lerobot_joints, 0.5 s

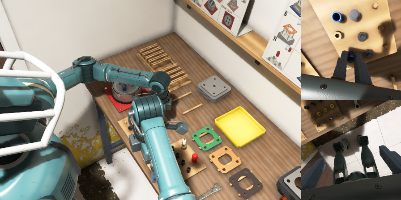R joints 112 25 -81 109 -65 100 -93, 349 -49 288, 0 0 -100, 0 -100 0, 110. L joints 59 44 -60 94 68 -100 19, 487 249 47, -1 2 -100, 39 92 2, 15. Torso joints 401. Base. Camera 214 -482 1047, 21 63 -75, 95 -32 0
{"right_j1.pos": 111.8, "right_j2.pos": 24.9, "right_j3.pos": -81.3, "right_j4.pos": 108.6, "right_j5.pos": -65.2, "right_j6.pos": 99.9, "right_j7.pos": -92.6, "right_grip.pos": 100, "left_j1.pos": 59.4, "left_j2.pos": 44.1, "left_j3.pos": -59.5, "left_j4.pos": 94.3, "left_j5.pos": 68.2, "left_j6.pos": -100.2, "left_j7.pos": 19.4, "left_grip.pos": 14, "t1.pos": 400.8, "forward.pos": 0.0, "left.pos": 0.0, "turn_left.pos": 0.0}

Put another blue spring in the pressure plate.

{"right_j1.pos": 111.7, "right_j2.pos": 25.0, "right_j3.pos": -81.4, "right_j4.pos": 108.7, "right_j5.pos": -65.3, "right_j6.pos": 99.8, "right_j7.pos": -92.6, "right_grip.pos": 100, "left_j1.pos": 62.2, "left_j2.pos": 57.2, "left_j3.pos": -55.1, "left_j4.pos": 101.2, "left_j5.pos": 76.5, "left_j6.pos": -104.7, "left_j7.pos": 11.0, "left_grip.pos": 0, "t1.pos": 402.2, "forward.pos": 0.0, "left.pos": 0.0, "turn_left.pos": 0.0}
